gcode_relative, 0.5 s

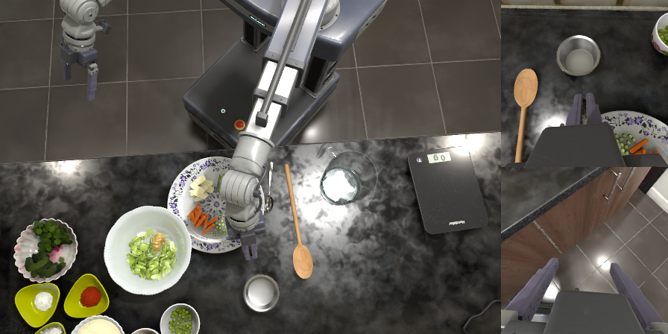R 578 -171 73, 50 0 -87, 0 -100 0, 80. L 607 455 74, 31 40 -86, 80 -60 1, 5. Camera 632 468 1024, -19 -16 -97, -66 76 1

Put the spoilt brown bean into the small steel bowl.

T1 G91 G1 X0.2 Y0.3 Z-0.1
T2 G91 G1 X50.4 Y72.8 Z0.7 A0.6 B-0.1 C-5.6 S6.9
